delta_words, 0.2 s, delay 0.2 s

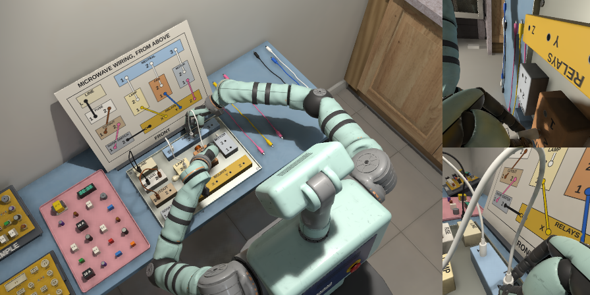R -177 1232 722, -22 78 -59, -94 -2 33, 0, tips 14 31 104, 13 49 105, 6 38 53. L -133 1230 651, -39 74 55, -75 10 -66, 0, tips 13 -31 104, 13 -49 106, 6 -38 53. Base. Camera 1289, -6 88 47, 100 6 0

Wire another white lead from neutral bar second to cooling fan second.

R right 1 down 10 tipaway 0t501519492i504481491 L down 5 away 2 tipaway 0t505481492i505521491m500500500 B500500500
